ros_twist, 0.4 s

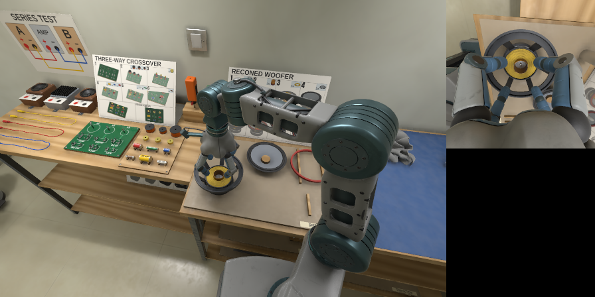R 403 264 130, 0 0 -100, 74 -67 0, 75, tips 0 -47 157, 47 0 157, 0 47 157, -47 0 157. Base. Camera 17 177 654, 66 12 -75, 18 -98 0

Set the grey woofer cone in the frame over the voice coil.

twist: {linear: {x: 0.002, y: -0.005, z: 0.013}, angular: {x: 0.04, y: -0.03, z: 0.00}}
gripper: {position: 0.078}
thumb: {thumb_x: 0.000, thumb_y: -0.007, thumb_z: 0.000}
index: {index_x: 0.008, index_y: 0.000, index_z: 0.000}
middle: {middle_x: 0.000, middle_y: 0.007, middle_z: 0.000}
ring: {ring_x: -0.008, ring_y: 0.000, ring_z: 0.000}
cmd_vel: {linear: {x: 0.000, y: 0.000}, angular: {z: 0.000}}
